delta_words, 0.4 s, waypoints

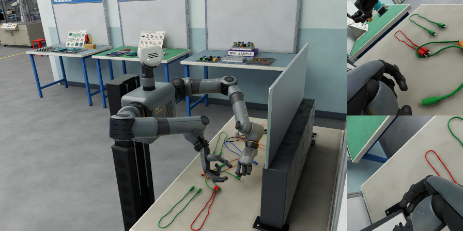R 167 717 1096, 87 23 -43, -41 82 -40, 36, tips 17 20 124, 26 73 124, 6 73 125, -13 40 67. L 284 880 1313, 0 100 0, 51 0 86, 14, tips 17 -25 107, 26 -68 109, 6 -44 75, -13 -40 67. Base. Camera 921, -2 39 92, 100 6 0

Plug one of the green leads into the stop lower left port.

R right 0 open 1t500500500i500500500m500500500r500500499 L left 13 down 46 away 14 tipaway 0t500500500i500500500m500500499r500500500
